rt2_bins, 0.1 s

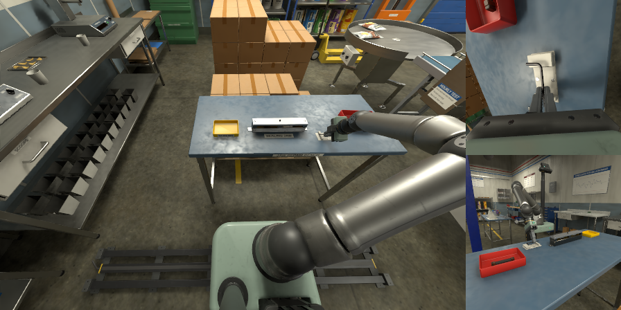R 556 -360 31, 50 -2 -87, -86 5 -50, 4. Base. Camera 5 148 633, 58 -1 -81, -2 -100 0

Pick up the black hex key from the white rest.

0 131 132 136 130 134 116 255 128 128 128
